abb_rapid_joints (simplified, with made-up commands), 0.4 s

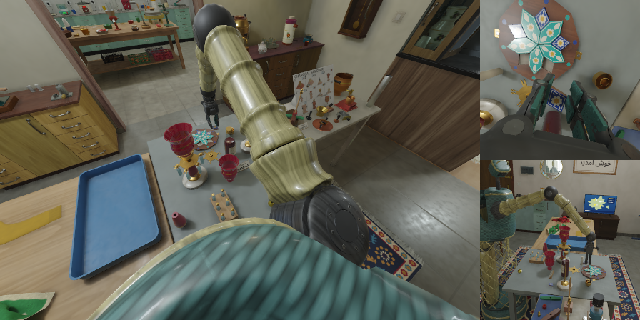R joints 118 20 -16 72 6 -44 -10, 829 -590 161, -1 0 -100, -34 -94 1, 32. Torso joints 832. Base. Head -48 49. Camera 103 -59 817, 44 -48 -76, -74 -67 0
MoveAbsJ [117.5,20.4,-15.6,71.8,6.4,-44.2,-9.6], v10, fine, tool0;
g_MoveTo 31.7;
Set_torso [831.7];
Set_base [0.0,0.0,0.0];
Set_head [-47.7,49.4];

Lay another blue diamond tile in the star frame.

MoveAbsJ [107.8,19.4,-11.7,62.9,7.2,-43.9,-8.7], v300, fine, tool0;
g_MoveTo 22.1;
Set_base [0.1,0.0,0.0];
